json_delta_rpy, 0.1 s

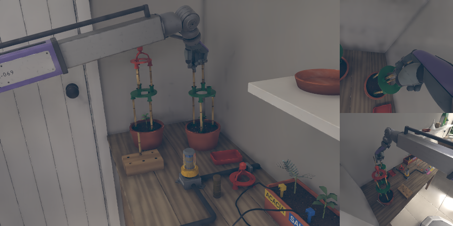R 861 -144 326, -6 -1 -100, 86 50 -6, 0, tips 26 69 91, 21 92 122, 6 34 100, -8 27 81, -18 28 72. Base. Camera 71 -1038 639, 56 74 -37, 79 -62 -5

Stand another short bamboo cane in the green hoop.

{}
